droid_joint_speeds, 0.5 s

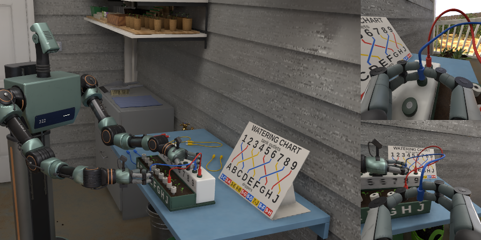R joints 44 -3 53 81 -47 4, 787 -36 145, 66 75 -1, 75 -66 10, 6, tips 0 -13 129, 12 9 130, -12 11 130. L joints 45 -8 57 -1 -22 79, 861 146 144, 98 -10 -17, -12 -98 -13, 6, tips 0 13 129, 12 -10 129, -12 -10 131. Torso joints 659. Base. Camera 1854 -1238 842, -59 76 -28, 78 62 2

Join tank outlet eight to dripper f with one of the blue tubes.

[0.01, 0.00, -0.02, 0.01, 0.00, -0.01, 1.00, 0.000, 0.000, 0.000, 0.000, 0.000, 0.000, 0.000, 0.000, 0.000, -0.01, 0.00, -0.04, -0.01, 0.09, 0.00, 1.00, 0.000, 0.000, 0.000, 0.000, 0.000, 0.000, 0.000, 0.000, 0.000, 0.000, 0.000, 0.000, 0.000]
